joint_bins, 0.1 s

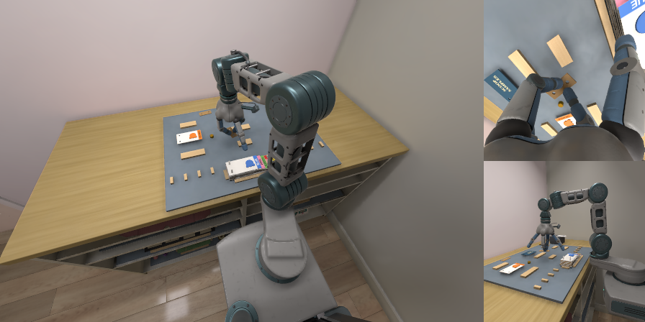R joints 17 -34 -2 109 6 70 -93, 537 32 1046, 6 -2 -100, -25 97 -4, 7, tips 0 -17 158, 112 0 148, 0 9 157, -111 0 148. Torso joints 581. Base. Head -17 53. Camera 11 142 1545, 57 -17 -80, -29 -96 0

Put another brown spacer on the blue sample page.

124 123 112 142 127 132 146 0 128 128 128 128 128 128 128 128 128 128 128 128 128 128 128 128 128 128
